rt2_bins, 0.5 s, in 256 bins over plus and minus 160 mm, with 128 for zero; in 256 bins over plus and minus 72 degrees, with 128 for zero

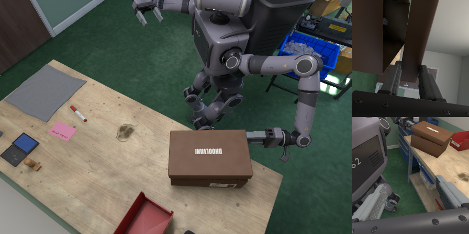R 381 -100 304, -32 84 -44, 87 45 21, 94. L 123 587 170, 95 -30 -8, 7 -6 100, 35. Camera 514 895 977, -13 -51 -85, -97 25 0

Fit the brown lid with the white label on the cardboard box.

0 128 128 128 128 128 128 0 128 129 119 128 127 126 187
